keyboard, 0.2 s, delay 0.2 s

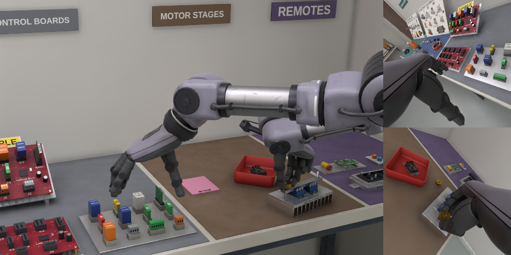R 239 546 1234, -2 100 0, 66 1 75, 18, tips 14 28 124, 22 62 125, 5 60 125, -12 43 56, -28 40 51. L -72 448 970, 0 100 0, 99 0 -17, 96, tips 15 12 123, 26 -105 124, 5 -106 125, -16 -106 122, -40 -102 103. Base. Camera 1483, 1 32 95, 100 -2 0

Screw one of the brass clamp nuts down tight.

R> d1 r1 s1 e7 x14 thumb -2 -12 4 index 1 6 2 middle 0 5 3
